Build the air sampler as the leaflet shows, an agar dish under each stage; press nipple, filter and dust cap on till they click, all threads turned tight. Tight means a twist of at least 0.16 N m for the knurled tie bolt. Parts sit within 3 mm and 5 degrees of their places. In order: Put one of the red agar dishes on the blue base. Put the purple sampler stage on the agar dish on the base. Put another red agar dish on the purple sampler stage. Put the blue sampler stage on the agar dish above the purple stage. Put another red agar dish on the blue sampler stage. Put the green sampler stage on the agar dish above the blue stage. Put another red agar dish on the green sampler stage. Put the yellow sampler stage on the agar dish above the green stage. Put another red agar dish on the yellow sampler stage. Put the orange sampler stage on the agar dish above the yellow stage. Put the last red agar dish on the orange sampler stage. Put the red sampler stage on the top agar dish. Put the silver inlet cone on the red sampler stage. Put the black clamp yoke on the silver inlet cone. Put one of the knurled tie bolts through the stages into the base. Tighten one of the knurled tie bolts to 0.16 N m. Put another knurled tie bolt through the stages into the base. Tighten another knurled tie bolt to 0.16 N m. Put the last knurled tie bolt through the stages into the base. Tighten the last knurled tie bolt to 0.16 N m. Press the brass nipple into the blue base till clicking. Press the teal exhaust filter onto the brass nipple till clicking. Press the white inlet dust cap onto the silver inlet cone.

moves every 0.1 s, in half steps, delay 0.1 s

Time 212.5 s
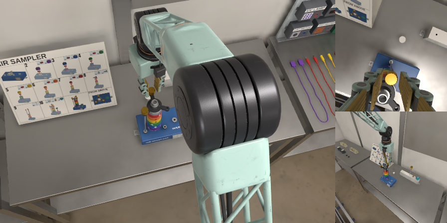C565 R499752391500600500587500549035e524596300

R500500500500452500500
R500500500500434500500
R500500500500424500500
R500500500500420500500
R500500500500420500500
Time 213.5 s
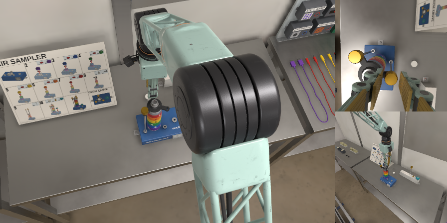C565 R499752391500600500470500595035e524596300

R500500500500420500500
R500500500500420500500
R500500500500420500500
R500500500500418500500
R500500500500418500500
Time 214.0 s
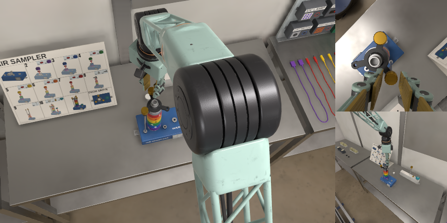C565 R499752391500600500412500548035e524596300

R500500500500420500500
R500500500500420500500
R500500500500420500500
R500500500500420500500
R500500500500420500500
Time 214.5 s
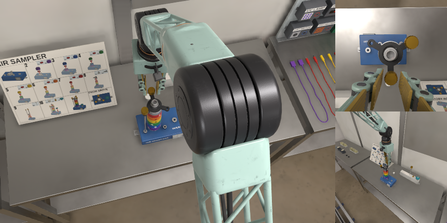C565 R499752391500600500403500475035e524596300

R500502500500420498500
R500500500500420498500
R500500500500420500500
R500500500500420500500
R500500500500420500500
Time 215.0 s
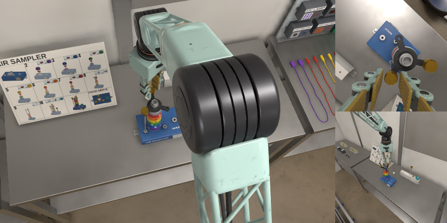C565 R499752391500600500447500415035e524596300

R498500500500420500500
R500500500500418500500
R500500500500420500500
R500500500500420500500
R500500500500420500500
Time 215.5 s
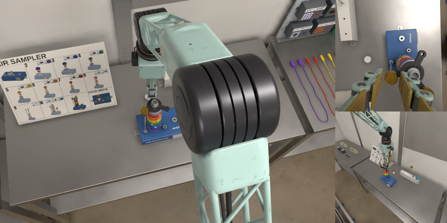C565 R498752391500600500520500402035e524596300

R500500500500422500500
R500500500500430500500
R500500500500446500477
R500500500500470500500
hold
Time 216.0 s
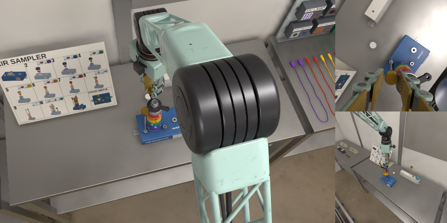C565 R499752390500600500569500427026e524596300

hold
R500500500500506500500
R500500500500526500500
R500500500500548500500
R500500500500566500500
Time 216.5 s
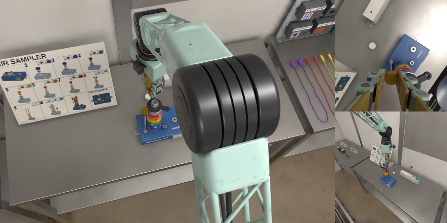C565 R498752391500600500554500416026e524596300

R500500500500576500500
R500500500500580500500
R500500500500580500500
R500500500500580500500
R500500500500582500500
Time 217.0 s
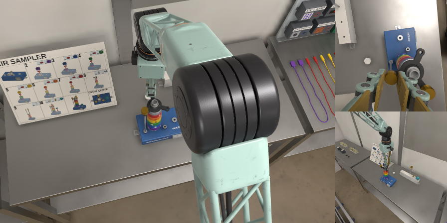C565 R498752391500600500484500401026e524596300

R500500500500582500500
R500500500500580500500
R500500500500580500500
R500500500500580500500
R500500500500580500500
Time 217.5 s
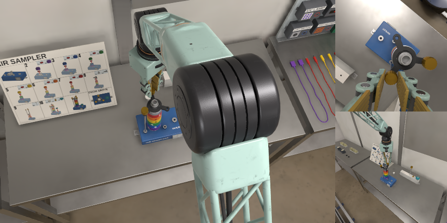C565 R499752391500600500420500440026e524597300

R500500500500582500500
R500500498500582500500
R500500498500580500500
R500500498500580500500
R500500498500580500500
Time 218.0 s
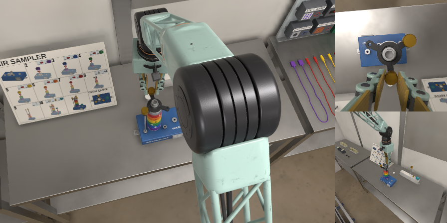C565 R499752391500600500401500511026e524596300

R500500498500580500500
R500500498500582500500
R500500498500582500500
R500500500500580500500
R498500500500580500500
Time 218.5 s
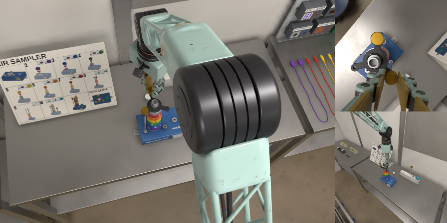C565 R499752391500600500436500577026e524596300

R498500500500580500500
R498500500500580500500
R498500500500580500500
R498500500500582500500
R498500500500582502500
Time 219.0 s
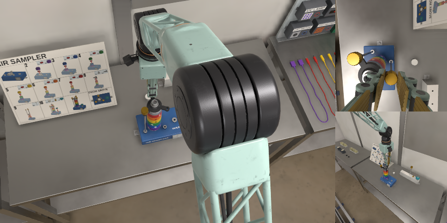C565 R499752391501600500506500600026e524596300

R498500500500580502500
R498500500500580502500
R498500500500580500500
R498500500500578500500
R498500500500570500500
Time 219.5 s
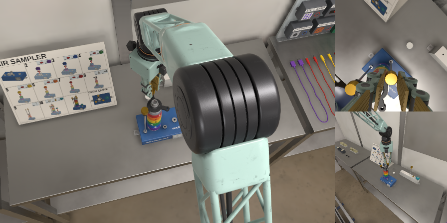C565 R499752390500600500573500569026e524596300

R498500500500554502500
R498500500500530502500
hold
hold
R500500500500500500510
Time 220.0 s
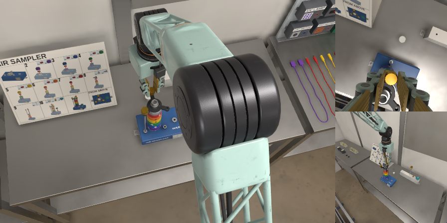C565 R499752390500600500588500547026e524596300

R498500500500500500509
hold
hold
hold
R502500500500484500500
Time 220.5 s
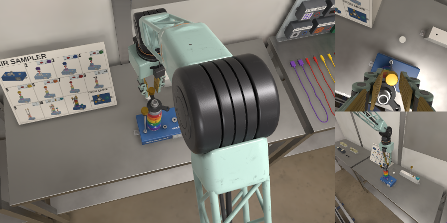C565 R498752390500600500588500547035e524596300

R502500500500462500500
R500500500500442500500
R500500502500428500500
R500500502500420500500
R500500500500418500500
